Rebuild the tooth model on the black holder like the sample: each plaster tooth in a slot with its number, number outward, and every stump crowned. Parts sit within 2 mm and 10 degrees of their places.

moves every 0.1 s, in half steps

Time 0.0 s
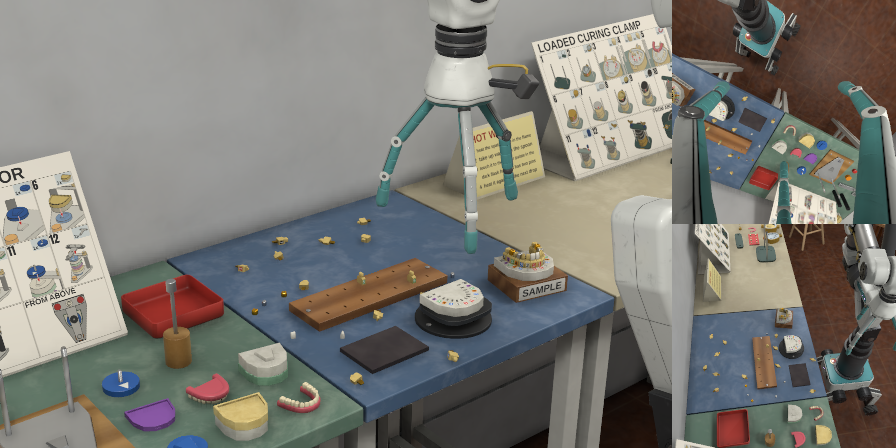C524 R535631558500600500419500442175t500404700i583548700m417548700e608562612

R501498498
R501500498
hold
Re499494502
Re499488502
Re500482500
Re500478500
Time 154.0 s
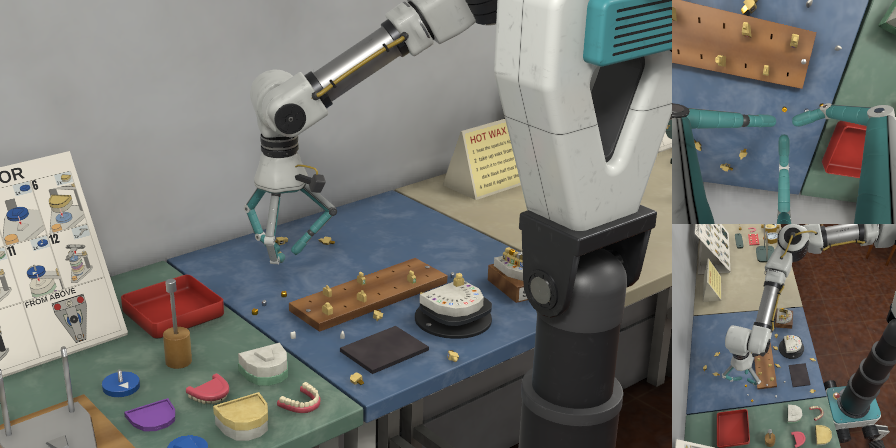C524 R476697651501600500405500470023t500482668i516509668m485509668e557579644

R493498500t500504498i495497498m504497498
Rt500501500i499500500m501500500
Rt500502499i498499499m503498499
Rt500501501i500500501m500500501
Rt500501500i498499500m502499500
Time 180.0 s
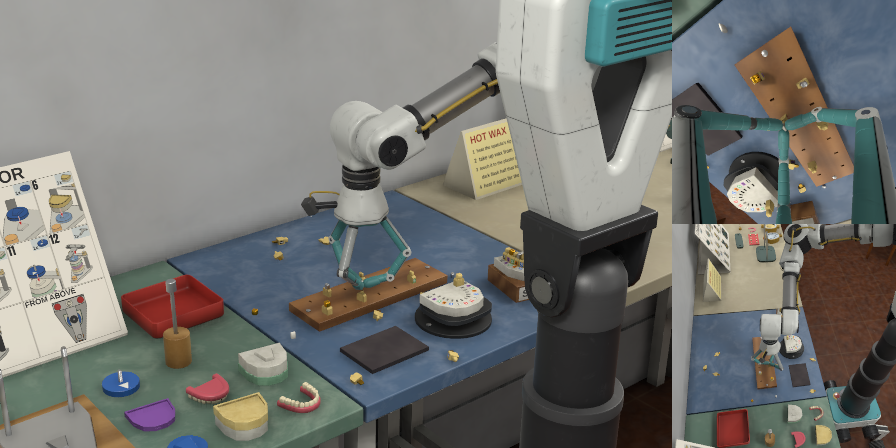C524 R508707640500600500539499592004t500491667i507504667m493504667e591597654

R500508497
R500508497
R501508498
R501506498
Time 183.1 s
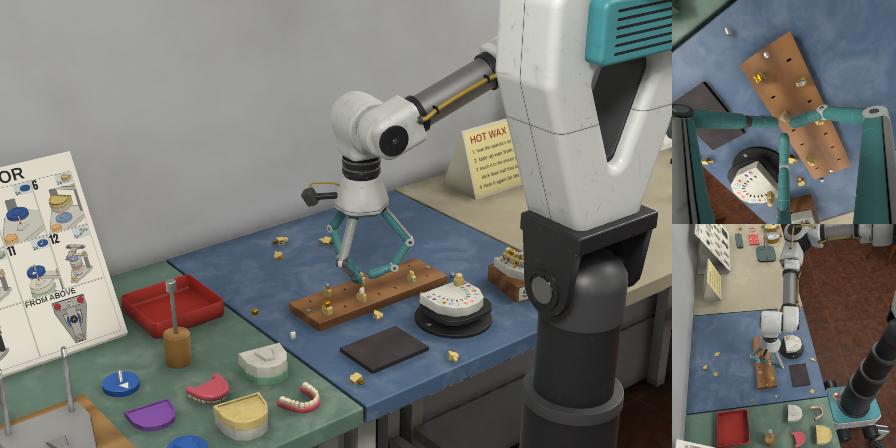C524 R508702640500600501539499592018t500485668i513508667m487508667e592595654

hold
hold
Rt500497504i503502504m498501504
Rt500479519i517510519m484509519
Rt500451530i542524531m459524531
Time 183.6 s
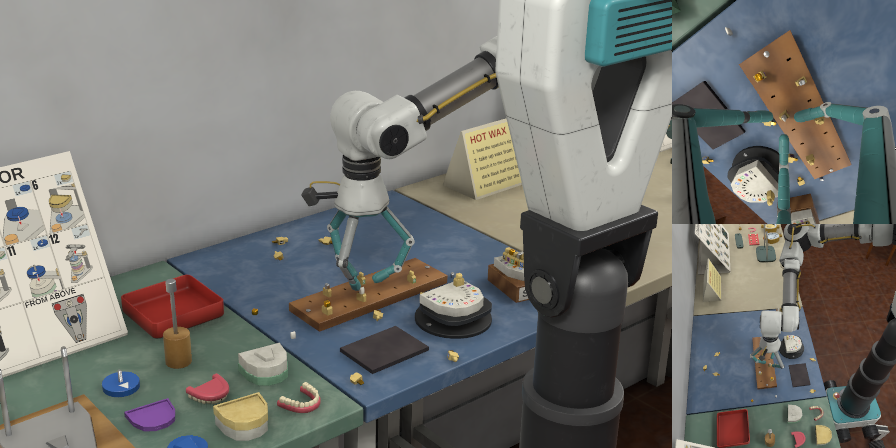C524 R508702640500600500539499592049t500468684i526515683m474515683e592595655

Rt500435524i551530525m448530525
Rt500450509i542524510m458524510
Rt500476500i527515500m473515500
Rt500491498i513507498
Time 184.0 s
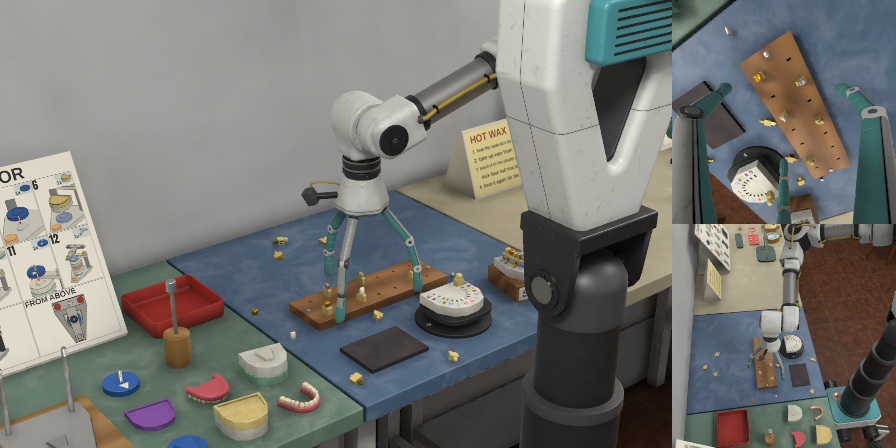C524 R508702640500600500539499592175t500406700i582547700m419547700e592595655

Rt500496499m495503499
Rt500498500
R498490496500496500500t500507500i495497500m505498500
R498476496500490500500t500513500i490494500m510495500e498480506
R496462495500480500500t500512500i490494500m510494500
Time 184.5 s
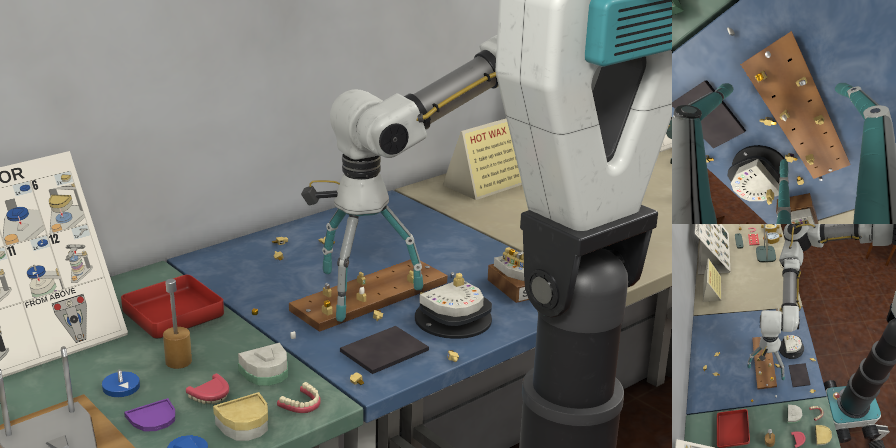C524 R508701640500600500537500593164t500412700i577544700m423545700e592594655

R495454494500468500500t500511500i490494500m509494500
R492460491500450500500t500512500i490494500m509494500
R488474489498432499500t500512500i490494500m509495500
R484484488498414499500t500512500i490494500m509495500e479476502
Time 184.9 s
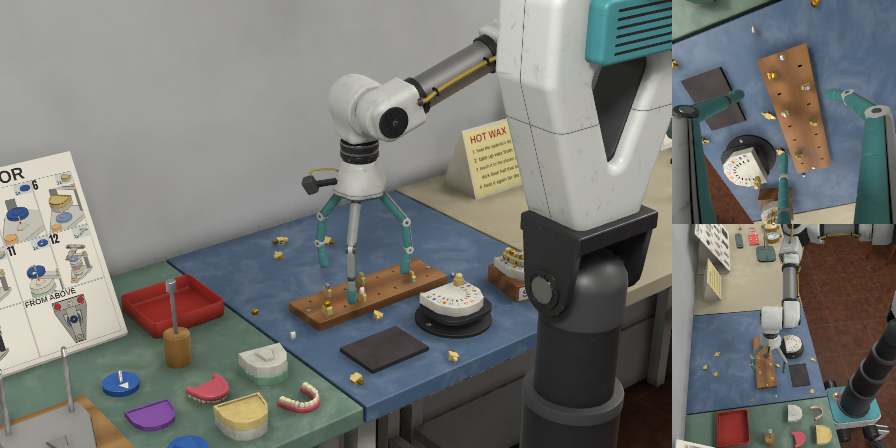C524 R507695639500600500513500599133t500428700i563536700m436537700e591589656

R482490484498402499500t500512500i490494500m510495500e474472501
R480488483500392500500t500512500i490494500m510495500e473474500
R479488482500386500500t500512500i489494500m510494500e471474498
R479488482500382500500t500512500i489494500m510494500e470474497
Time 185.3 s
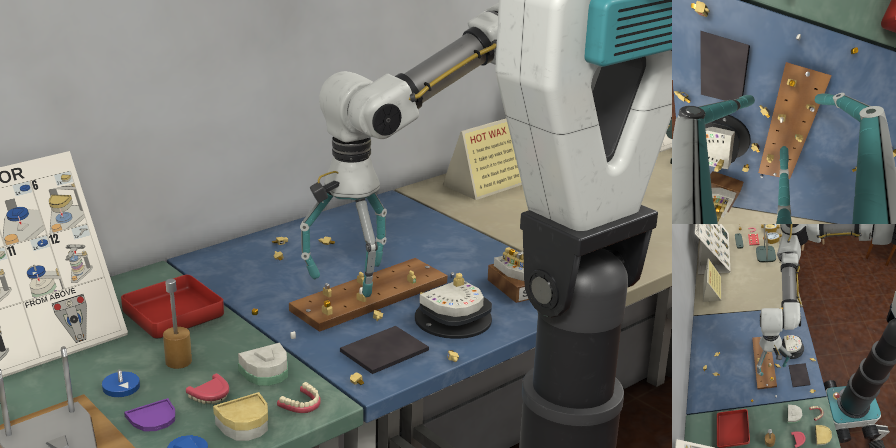C524 R504694637500600500456500590102t500445700i550528700m448530700e586585656

R477490480500380500500t500512500i489494500m510494500e468474496
R477490480500380500500t500512500i489494500m510494500e471476496
R477492480500380500500t500512500i489494500m510494500e469476494
R479494482500382500500t500512500i490494500m510494500
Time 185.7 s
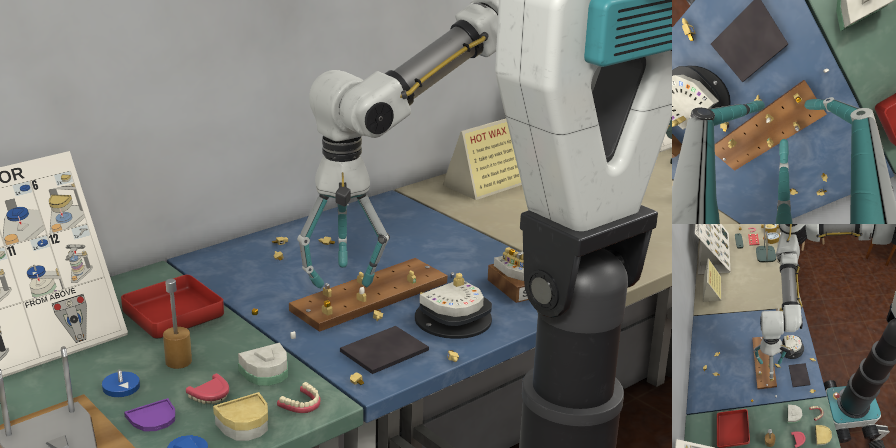C524 R500692634500600500409500542069t500462700i535520700m462522700e581581655

R479496482500384500500t500512500i490494500m511494500
R482500481498390499500t500512500i489494500m511494500
R482506484500396500500t500506500i489494500m511494500e476490492
R485510486500408500500t500505500i495498500m511494500e476490492
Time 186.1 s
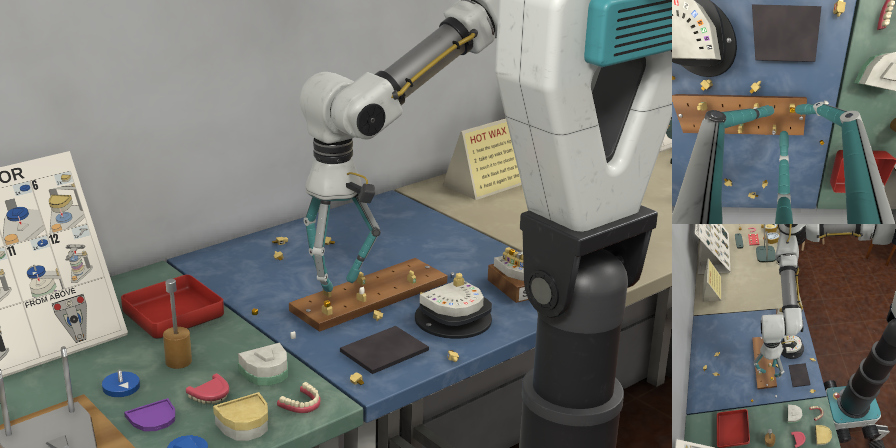C524 R497693632500600500402500479038t500476700i522512700m476514700e576579654

R487512488500424500500t500504500i496498500m505497500e479496492
R490510490500444500500t500502499m502499499
R493504492500460500500t500506499i491495498m506496498
R496502495500476500500t500501500i499499500m501499500
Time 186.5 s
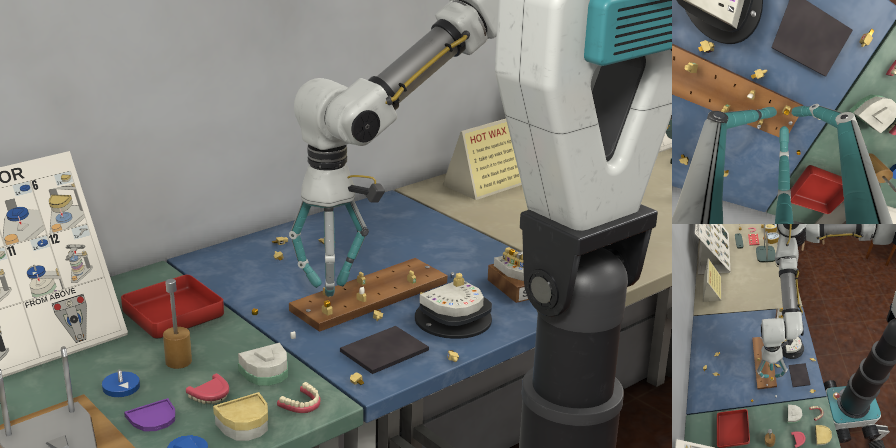C524 R495694630500600500417500445025t500481699i516510699m483510699e573578653

Rt500499501
Rm498501501
R500498497500498500500
hold
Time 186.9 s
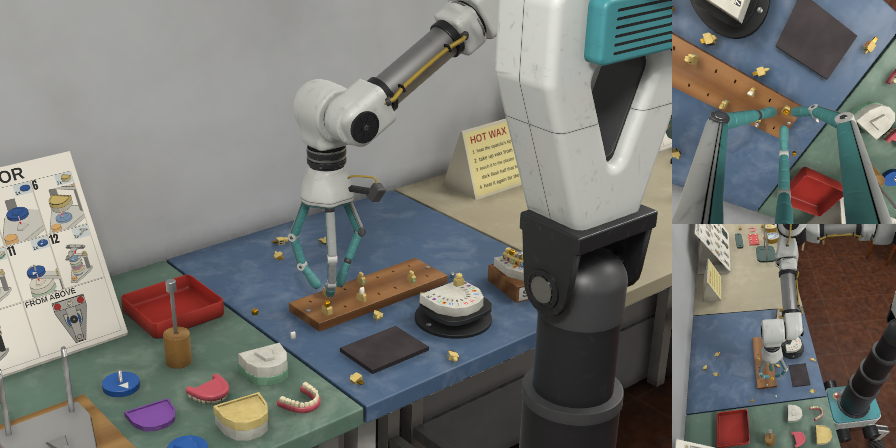C524 R495695630500600500420500440027t500480700i517510699m483510700e573578653

hold
R500502497
R500506497
R500510497
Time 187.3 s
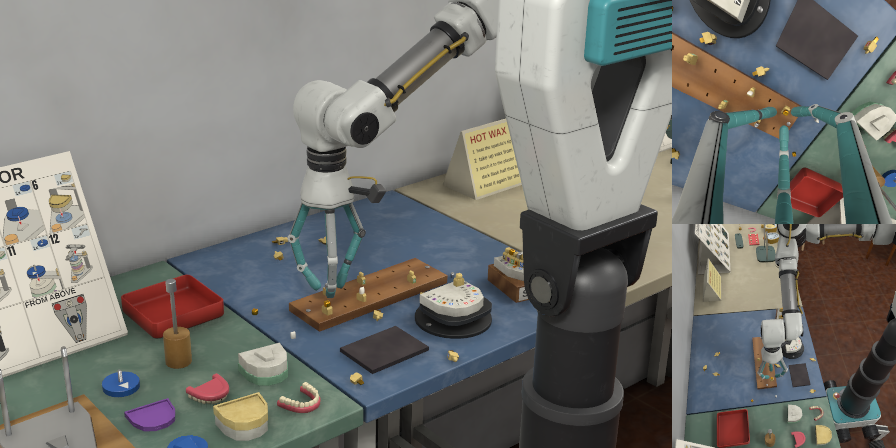C524 R495695630500600500420500440027t500480700i517510699m483510700e573578653

R500512497
R500512497
R500512497
hold
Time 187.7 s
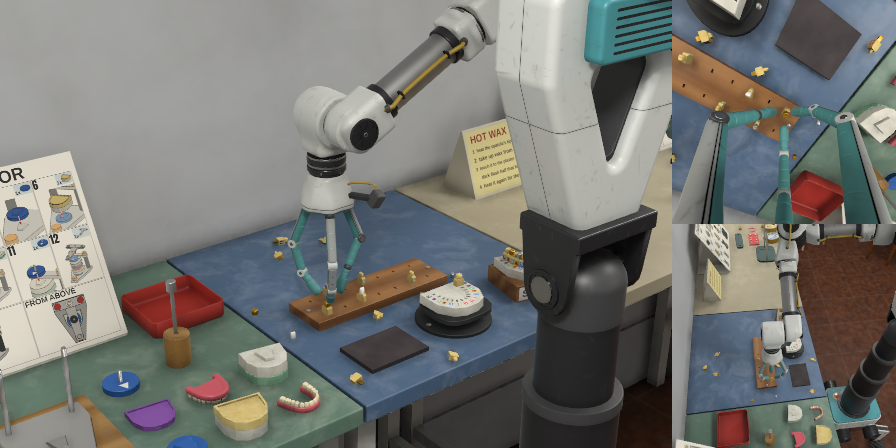C524 R495698630500600500420500440027t500480700i517510699m483510700e572580652

hold
hold
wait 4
R502510497
R502522497
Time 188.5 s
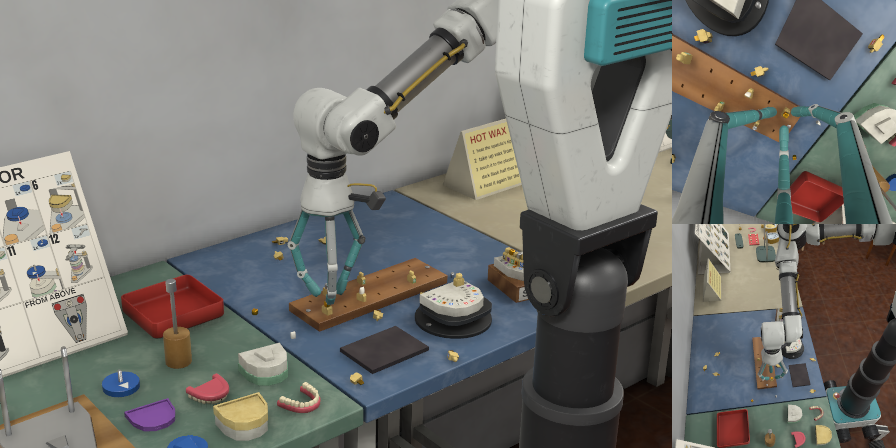C524 R495698630500600500420500440027t500480700i517510699m483510700e572581652

R504528498
R501526498
R501520498
R500516497
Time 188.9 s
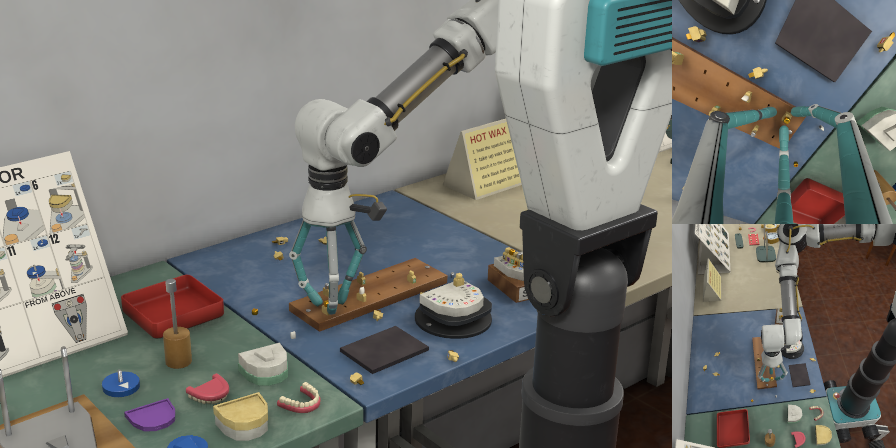C524 R495703630500600500420500440027t500480700i517510699m483510700e572584651

hold
hold
hold
Rt500503500i498499500m503498500
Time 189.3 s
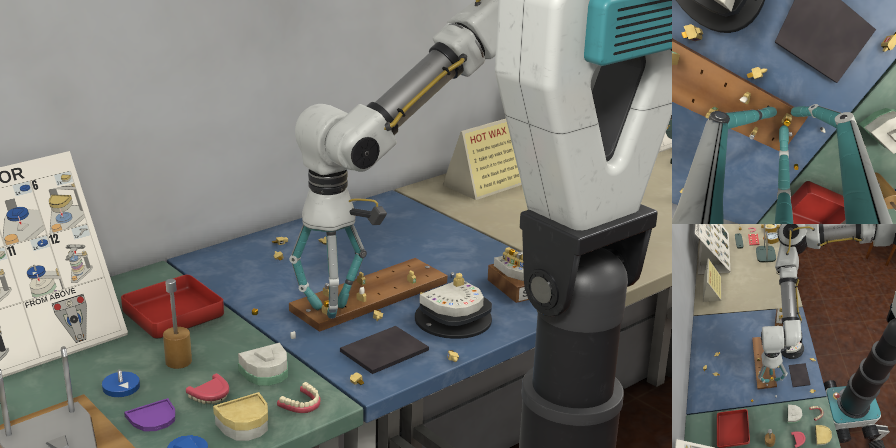C524 R495704630500600500420500440026t500480700i517510699m483510700e572585651

Rt500506500i496498500m505497500
Rt500506500i496497500
Rt500506500i496497500m505497500
Rt500506500i496497500m505497500
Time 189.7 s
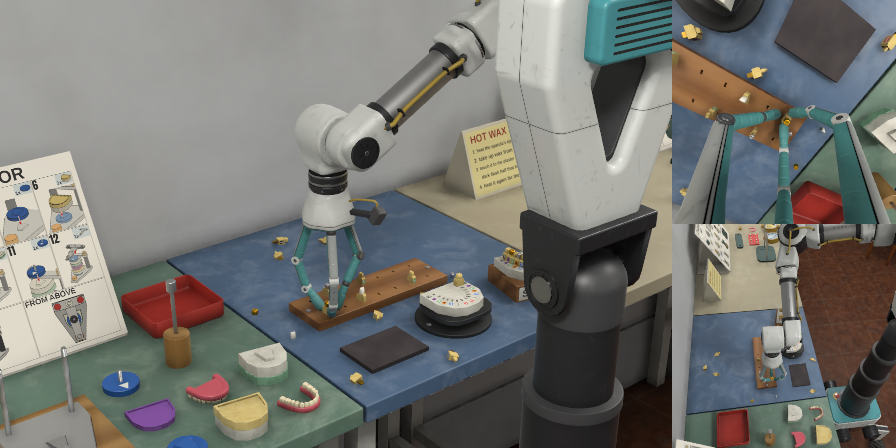C524 R495704630500600500420500440014t500489700i513507700m488507700e572585651

Rt500506500i499500500m501500500
Rt500506499
Rt500506500i500501499
Rt500503498i492496497m508496497
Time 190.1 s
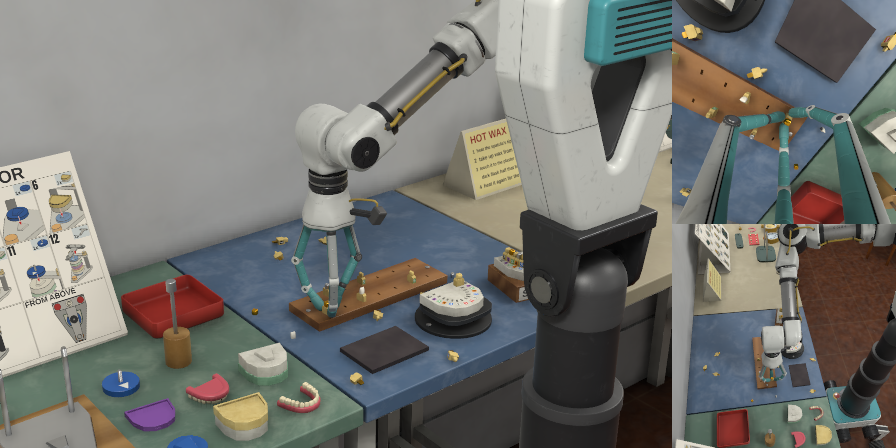C524 R495704630500600500420500440010t500496700i513507700m487507700e572585651

Rt500505497i486492495m514492495
Rt500505497
Ri488495496m513494496
Rm513495496
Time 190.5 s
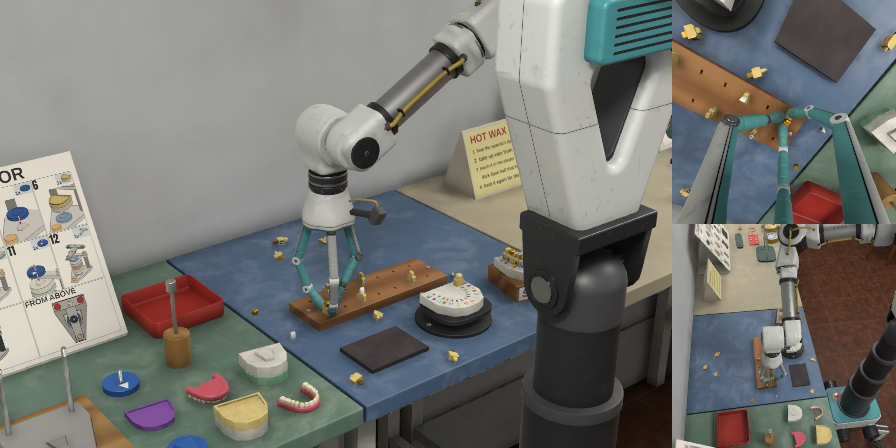C524 R495704630500600500420500440007t500496698i512505699m489505700e572585651

hold
hold
R500494497
R500490497
R500480497
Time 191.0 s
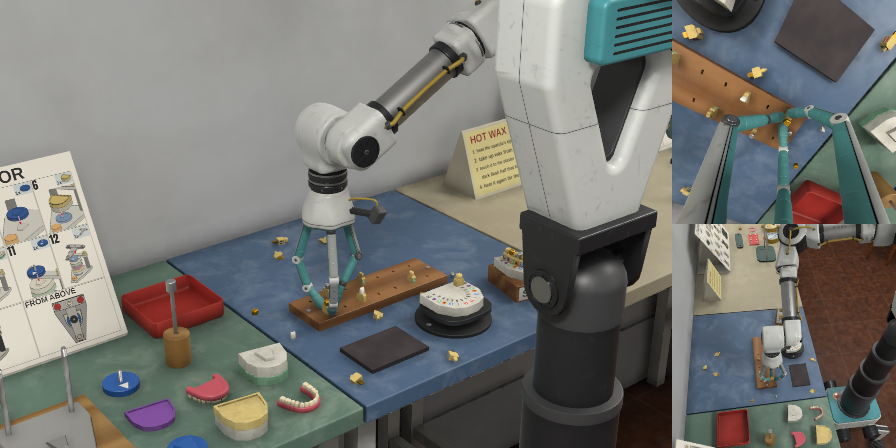C524 R495704630500600500420500440007t500496698i512505699m489505700e572584651

R502472497500502500500
R510460497500510500500e512470511
R523452500502524501500e527466518
R550446503503550500500
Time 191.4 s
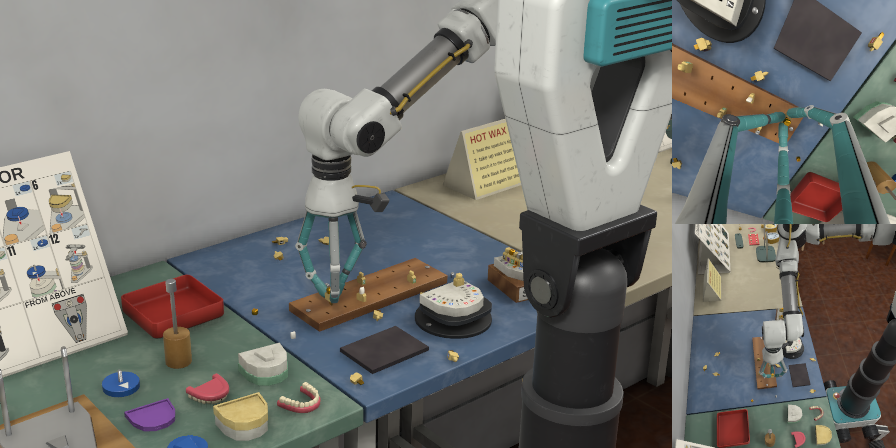C524 R497697631500600500415500447007t500496698i512505699m489505700e574580653

R579448504503576500500
R604452505502594501500
R620462507502604504500
R625468506502608504500e635496526
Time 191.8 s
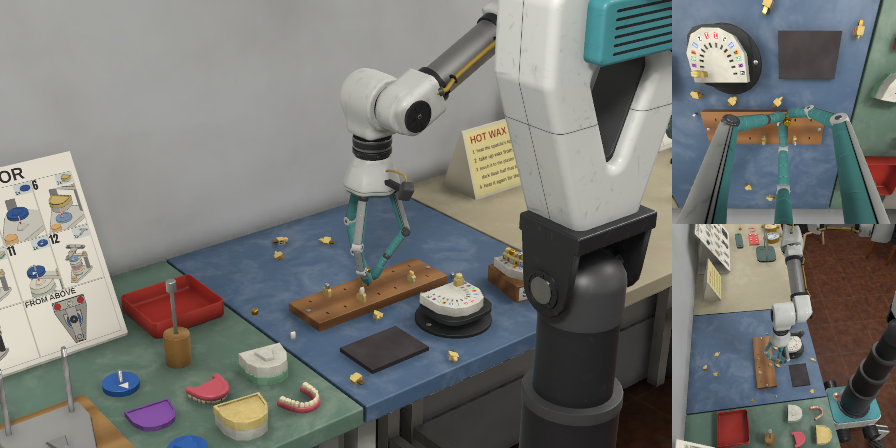C524 R514690632499600502400499496007t500496698i512505699m489505700e590577658

R627472507502612504500
R625474506500612503500i488497496m514496495
R625480506500612503500
R620488507502608504500e642514491
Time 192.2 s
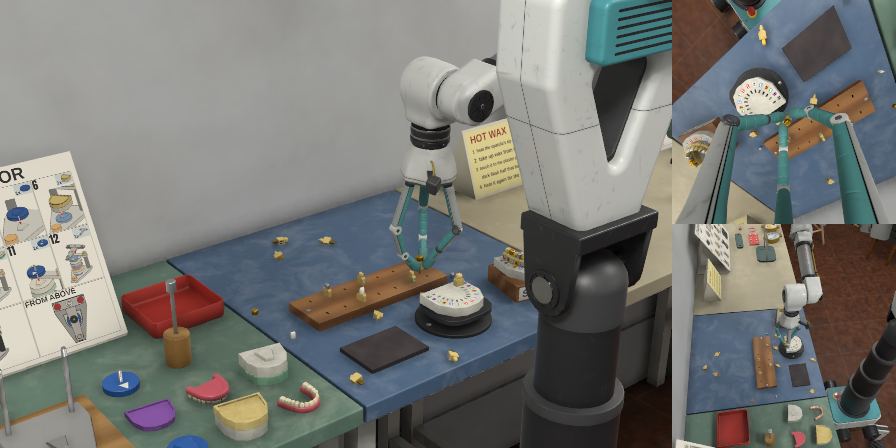C524 R535686633498600503417496556007t500496698i512506699m489505700e613579660

R611500505502602504500e628518483
R586516502502584504500e600518482
R558530499500560503500
R530526500499534502500
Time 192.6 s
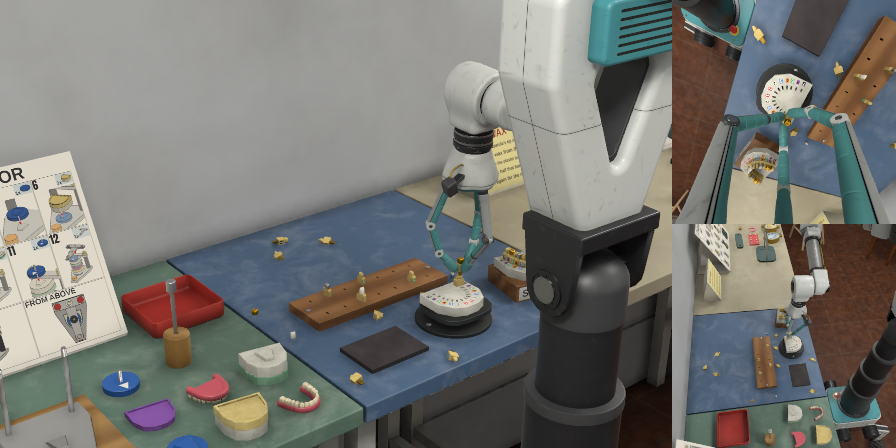C524 R549689634497600505451494587007t500496698i512506699m489506700e630582657

R513516500500516500500
hold
hold
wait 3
R498506496502498501500
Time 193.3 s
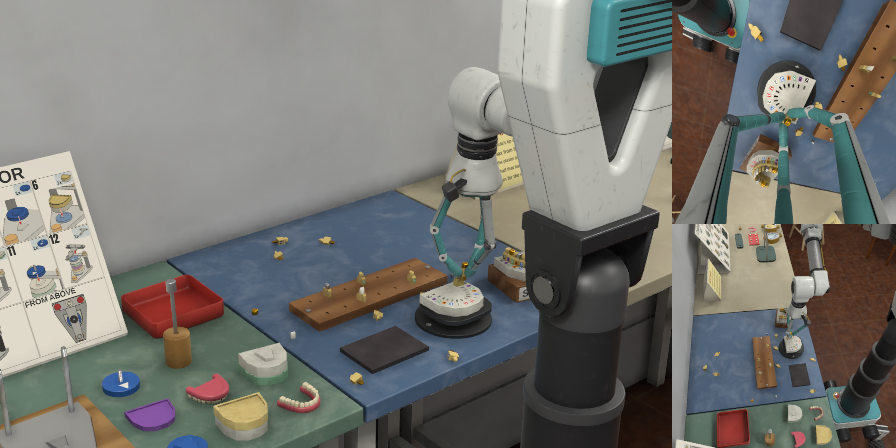C524 R550691634498600505454494589007t500496698i512506699m489506700e632583656

R495514496503498502500
R495518496
R497514498
R497510500
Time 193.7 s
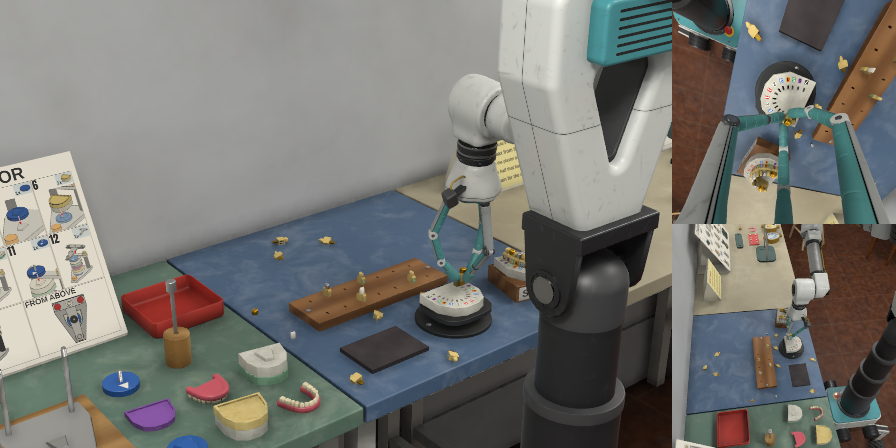C524 R549693634497600506454493588007t500496698i512506699m489506700e631585656

R499506502
R499504502t500504499
R498502499
R500502497
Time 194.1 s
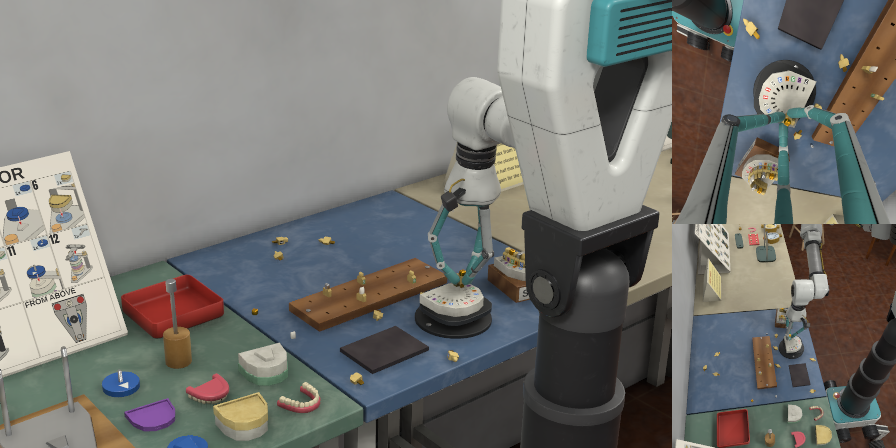C524 R549695635497600506454493588007t500496699i512506699m489505700e631586656

R500502497
hold
hold
hold
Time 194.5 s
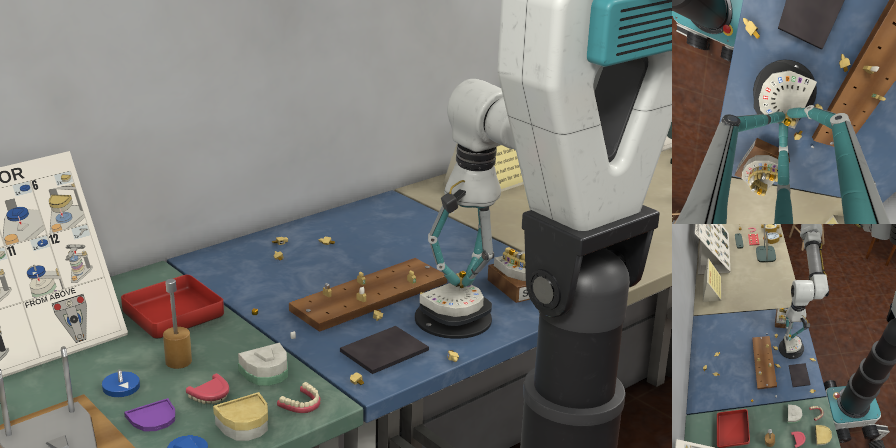C524 R549695635497600506454493588007t500496699i512506699m489505700e631586656

hold
hold
R498500496
R498502496
R498504496
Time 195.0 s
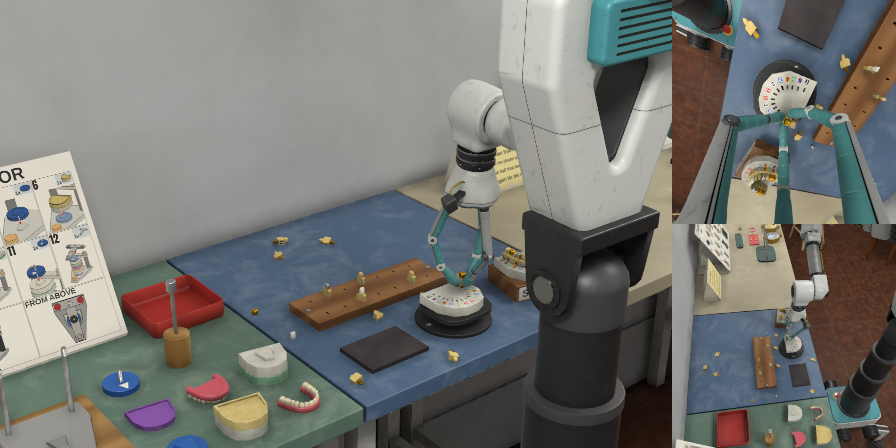C524 R549696635497600506454493588007t500496699i512506699m489505700e631586656

R500504497
R500504497i487497496m515495494
R500504497
R500504497
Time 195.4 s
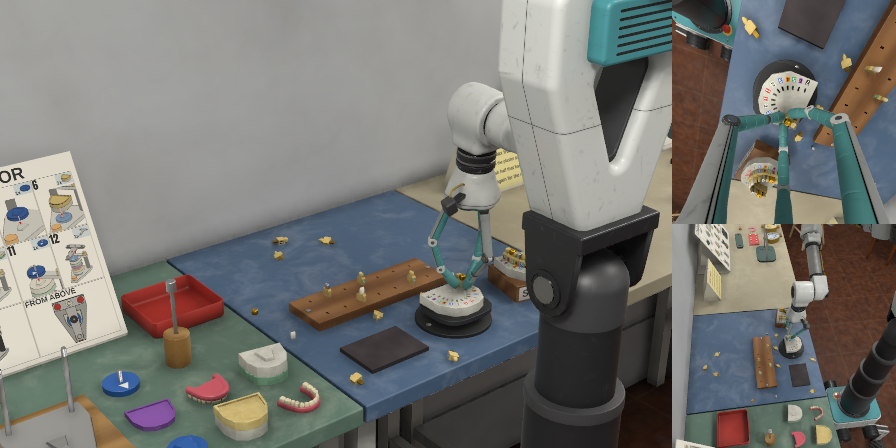C524 R549697635496600506454493588007t500496699i512506699m489505699e631587656

hold
hold
hold
Rt500503499i491497497m512497496
Rt500501500i497499499m504499499
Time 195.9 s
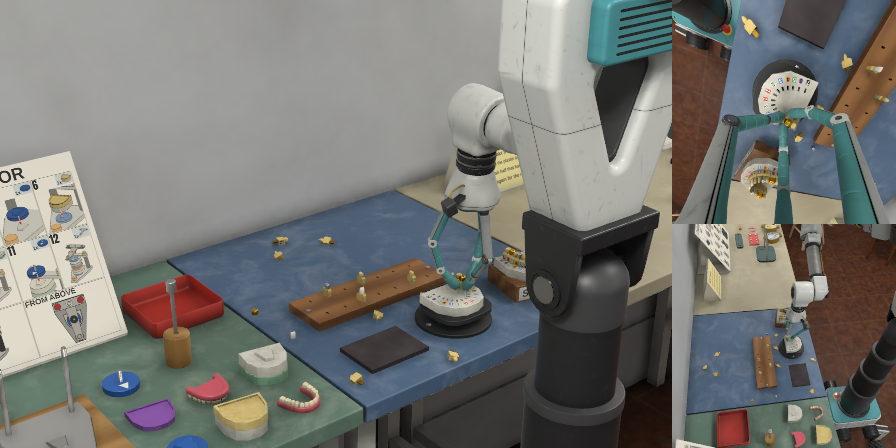C524 R549697635496600506454493588007t500496699i512506699m489506700e631587656

Rt500499500i501500500m499500500
Rt500499500i501501500m499500500
Rt500498500i501501500m499501500
Rt500497500i502501500m499501500
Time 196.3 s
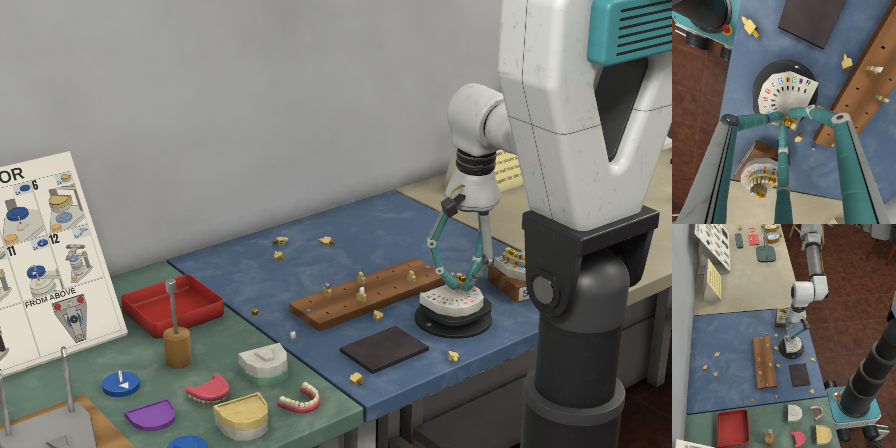C524 R549697635496600506454493588012t500493699i514507699m486506700e631587656

Rt500492500i504503500m496503500
Rt500488500i506504500m494505499
Ri503503500m496503500
Rt500495501i500501500m499501500
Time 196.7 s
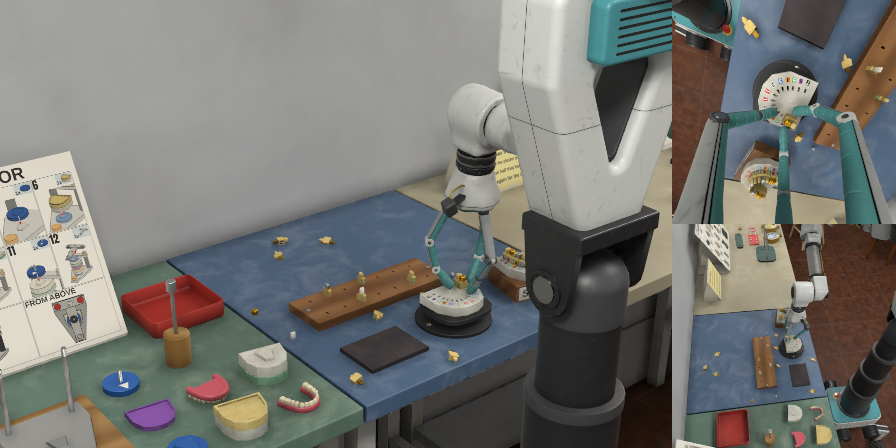C524 R549697635496600506454493588027t500482699i518511700m481510700e631587656

Ri498499500m501500500
Rt500498501
Rt500497501
R500500497
hold
Rt500497501
Rt500496501
R500494497
R500486497
R500472497
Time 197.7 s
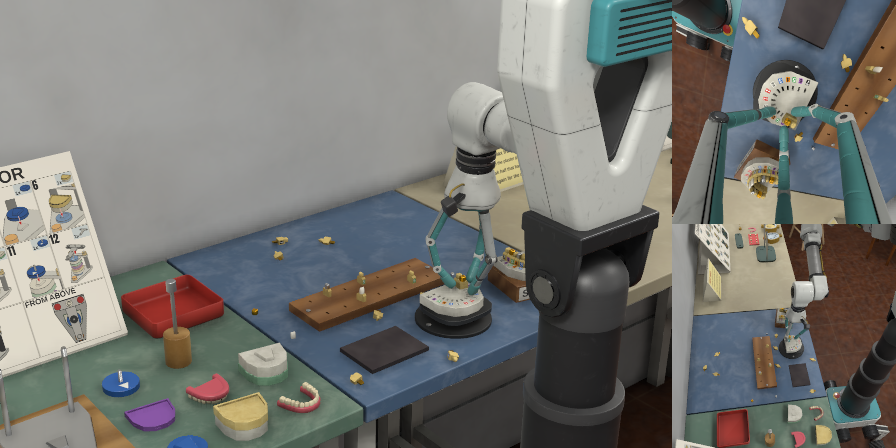C524 R549696635497600506454493588029t500478700i517510699m482510699e631587656

R498458499t500501500
R496448499501498498500t500502499
R493446502501492498500
R477454518500478497500e488464509
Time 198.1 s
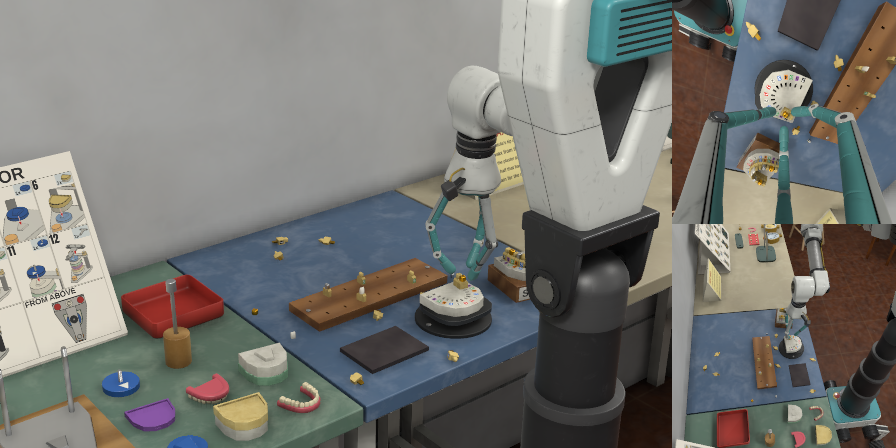C524 R549689635497600507453493588028t500480699i517510699m482510699e632583656

R456470539498458496500e465458514
R433490560495442494500
R418510573493430492500
R415528577493428492500
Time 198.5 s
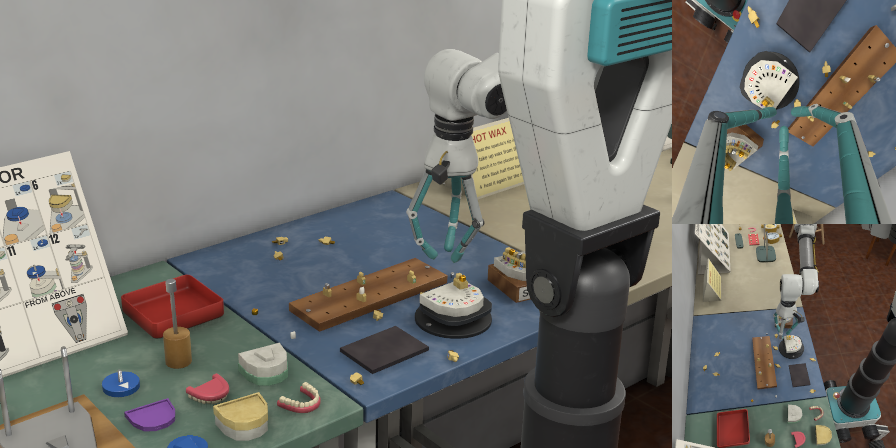C524 R540687644498600504430496571027t500480699i517510699m482510699e623577659

R422542571494430495500
R438550556497444498500
R459552535498462499500
R480544517500478500500
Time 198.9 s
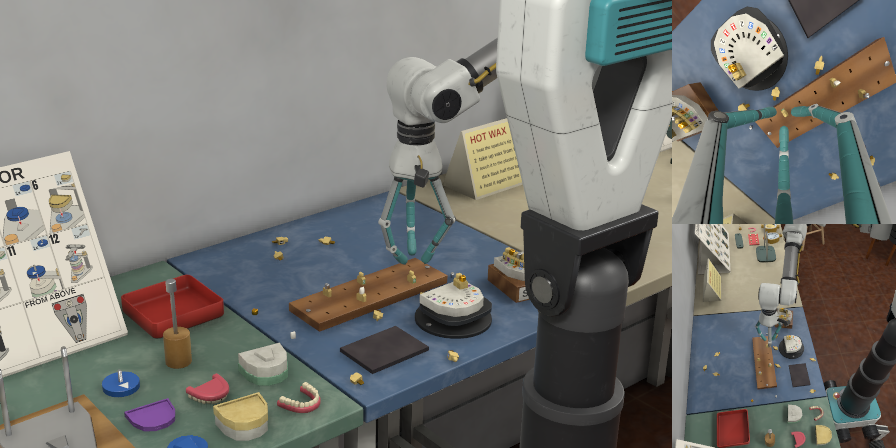C524 R529695654500600500410500544027t500480699i517510699m482510699e610579660

hold
hold
hold
hold
